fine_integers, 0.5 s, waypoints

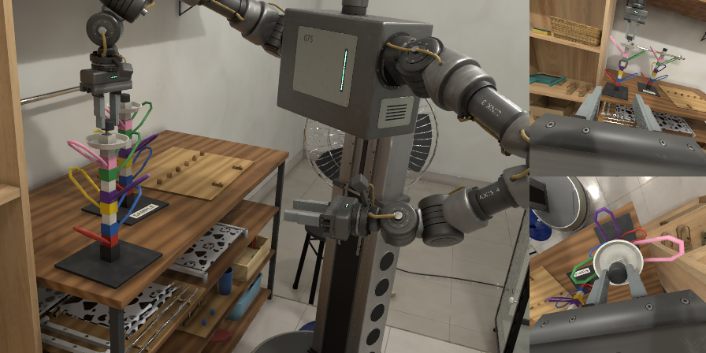R 617 -175 370, 1 0 -100, 93 37 0, 30. L 378 236 267, 57 -82 -8, -82 -57 0, 54. Base. Camera 1026 981 703, -57 -75 -35, -81 58 8
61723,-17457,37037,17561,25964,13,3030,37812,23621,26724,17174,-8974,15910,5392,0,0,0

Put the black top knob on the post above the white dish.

61886,-17573,37237,17729,25906,-44,0,37957,23568,26728,17260,-8917,15833,5392,-42,-7,4
